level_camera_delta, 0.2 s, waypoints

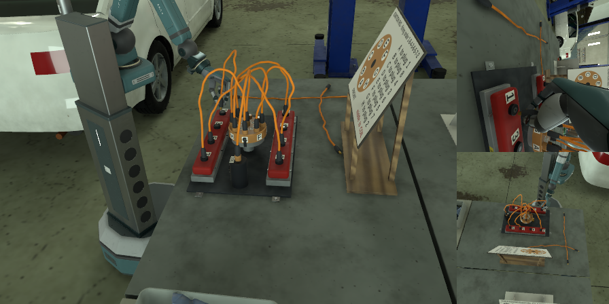R -78 697 1422, 3 81 -59, 99 8 15, 3, tips 12 33 124, 16 58 125, 6 44 64. Base. Camera 1660, -4 55 84, 100 7 0

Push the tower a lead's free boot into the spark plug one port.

R501503501503508490497t507533485i506469484m500500500 B500500500
